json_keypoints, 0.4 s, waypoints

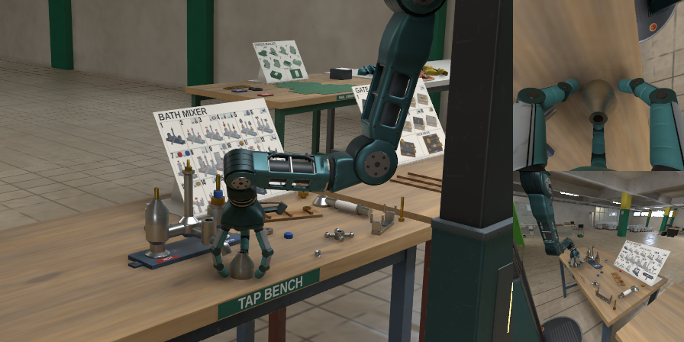R 322 217 879, 0 0 -100, -66 75 0, 65, tips 0 -41 153, 35 20 152, -35 20 153. Base. Camera -799 1283 1465, 69 -68 -24, -70 -71 1
{"arm": {"points": [322.0, 217.0, 998.6, 349.9, 185.2, 878.6, 293.7, 248.4, 878.6], "thumb": [0.0, -40.7, 152.6], "index": [35.1, 20.3, 152.4], "middle": [-35.1, 20.3, 152.9]}, "base": [0.0, 0.0, 0.000]}

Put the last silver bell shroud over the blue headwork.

{"arm": {"points": [322.0, 217.0, 998.8, 345.2, 190.6, 878.8, 298.5, 243.2, 878.8], "thumb": [0.0, -32.4, 152.5], "index": [29.1, 17.1, 152.4], "middle": [-27.2, 15.6, 152.9]}, "base": [-0.1, 0.0, 0.000]}
